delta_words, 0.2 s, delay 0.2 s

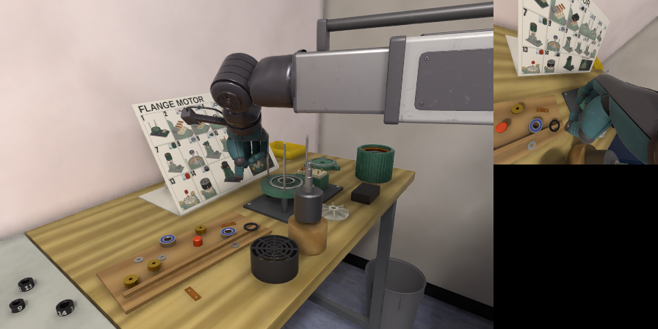R -19 239 616, 1 100 3, 9 -3 100, 2, tips 18 33 105, 18 63 105, 6 36 87, -8 32 78, -18 32 70. Base. Camera 1194, -1 33 94, 100 4 0

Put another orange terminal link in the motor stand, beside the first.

R left 37 down 37 near 86 cw 15t499500500i499500500m500500500r500500499l500500500 B500500500
